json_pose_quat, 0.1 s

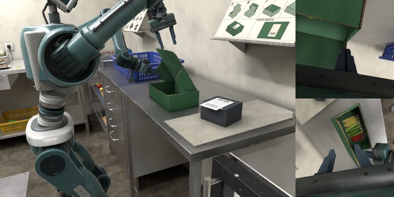R 487 -28 295, 30 0 -95, -93 22 -29, 49. L 495 110 127, 88 -1 -48, 2 100 1, 2. Base. Camera 3 -959 402, 35 88 -33, 92 -39 -4
{"right": {"position": [0.487, -0.028, 0.295], "rotation": [0.120, -0.618, 0.772, -0.093], "gripper": 0.049}, "left": {"position": [0.495, 0.110, 0.127], "rotation": [0.508, 0.011, 0.861, -0.002], "gripper": 0.002}, "base": [0.000, 0.000, 0.000]}

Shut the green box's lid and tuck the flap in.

{"right": {"position": [0.527, -0.014, 0.284], "rotation": [0.075, -0.690, 0.716, -0.073], "gripper": 0.062}, "left": {"rotation": [0.512, 0.011, 0.859, 0.002], "gripper": 0.000}}
